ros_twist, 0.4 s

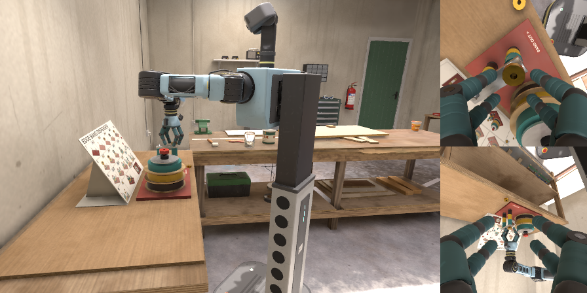R 388 -334 1166, 7 67 -74, -99 11 1, 46, tips 19 -31 131, 19 31 131, -19 30 131, -19 -31 131. L 465 158 1002, 0 0 -100, -99 -16 0, 40, tips 19 28 131, 19 -28 131, -19 -26 131, -19 26 131. Base. Camera -480 1018 1322, 58 -77 -26, -80 -60 2

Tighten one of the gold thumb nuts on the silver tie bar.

right_twist: {linear: {x: 0.000, y: 0.000, z: 0.000}, angular: {x: 0.00, y: 0.00, z: 0.00}}
right_gripper: {position: 0.046}
right_thumb: {thumb_x: 0.000, thumb_y: 0.000, thumb_z: 0.000}
right_index: {index_x: 0.000, index_y: 0.000, index_z: 0.000}
right_middle: {middle_x: 0.000, middle_y: 0.000, middle_z: 0.000}
right_ring: {ring_x: 0.000, ring_y: 0.000, ring_z: 0.000}
left_twist: {linear: {x: -0.026, y: -0.025, z: -0.001}, angular: {x: 0.01, y: 0.00, z: 2.06}}
left_gripper: {position: 0.040}
left_thumb: {thumb_x: 0.000, thumb_y: 0.000, thumb_z: 0.000}
left_index: {index_x: 0.000, index_y: 0.000, index_z: 0.000}
left_middle: {middle_x: 0.000, middle_y: 0.000, middle_z: 0.000}
left_ring: {ring_x: 0.000, ring_y: 0.003, ring_z: -0.001}
cmd_vel: {linear: {x: 0.000, y: 0.000}, angular: {z: 0.000}}
